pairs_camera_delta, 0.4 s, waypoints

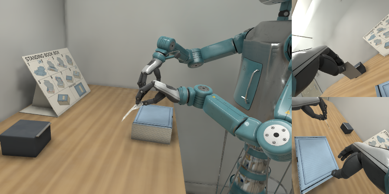R 25 -37 994, 8 97 24, -88 18 -43, 47, tips 15 16 124, 21 78 126, 4 78 125. L -22 17 770, -84 53 10, 53 77 35, 0, tips 15 -40 124, 21 -50 125, 4 -53 125. Base. Camera 439, 8 -94 -32

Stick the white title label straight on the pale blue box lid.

R: position x=+0 y=+0 z=+0 grip=+1 thumb thumb_x=+0 thumb_y=+0 thumb_z=+0 index index_x=+0 index_y=+0 index_z=+0 middle middle_x=+0 middle_y=+0 middle_z=+0 | L: position x=+64 y=-44 z=+107 rotation rx=-1.5 ry=+8.3 rz=+7.0 thumb thumb_x=+2 thumb_y=-5 thumb_z=-2 index index_x=+0 index_y=+7 index_z=-3 middle middle_x=+0 middle_y=+2 middle_z=-1 | base forward=+0 left=+0 turn_left=+0.0
